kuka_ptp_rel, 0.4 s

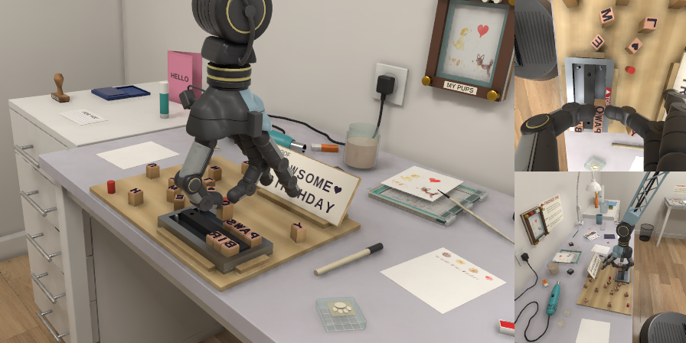R joints 26 34 4 126 -8 21 -12, 537 -194 63, 0 0 -100, 100 -5 0, 12, tips 0 -19 158, 30 110 168, 0 17 160, -30 113 167. Torso joints 477. Base. Camera 75 -712 399, 66 65 -38, 72 -70 5

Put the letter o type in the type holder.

PTP_REL {A1 -0.12, A2 0.85, A3 -0.21, A4 -0.02, A5 -0.12, A6 -0.85, A7 0.06}
GRIP(0.0)
